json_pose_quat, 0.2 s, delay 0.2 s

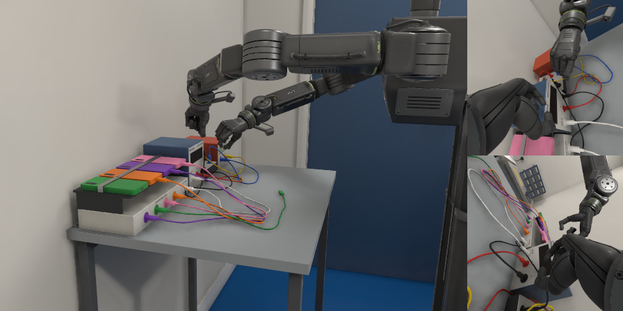R 599 -147 935, 52 24 -82, 17 91 38, 6, tips 15 26 90, 15 53 92, 5 36 62, -8 34 56, -18 33 50. L 627 -40 990, 3 0 -100, -48 88 -1, 7, tips 15 -26 90, 15 -53 92, 5 -37 62, -8 -34 55, -18 -33 50. Base. Camera 178 1184 1255, 27 -93 -24, -96 -28 1
{"right": {"position": [0.599, -0.147, 0.935], "rotation": [0.251, 0.134, 0.945, 0.163], "gripper": 0.006, "thumb": [0.015, 0.026, 0.090], "index": [0.015, 0.053, 0.092], "middle": [0.005, 0.036, 0.062], "ring": [-0.008, 0.034, 0.056], "little": [-0.018, 0.033, 0.050]}, "left": {"position": [0.627, -0.040, 0.990], "rotation": [0.014, -0.247, 0.969, -0.003], "gripper": 0.007, "thumb": [0.015, -0.026, 0.090], "index": [0.015, -0.053, 0.092], "middle": [0.005, -0.037, 0.062], "ring": [-0.008, -0.034, 0.055], "little": [-0.018, -0.033, 0.050]}, "base": [0.000, 0.000, 0.000]}

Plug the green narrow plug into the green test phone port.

{"right": {"position": [0.637, -0.165, 1.017], "rotation": [0.202, 0.305, 0.894, 0.259], "gripper": 0.007, "thumb": [0.014, 0.025, 0.090], "index": [0.014, 0.053, 0.091], "middle": [0.005, 0.037, 0.062], "ring": [-0.008, 0.033, 0.055]}, "left": {"position": [0.564, -0.056, 0.949], "rotation": [0.036, 0.011, 0.999, -0.011], "gripper": 0.006, "index": [0.015, -0.054, 0.091]}}
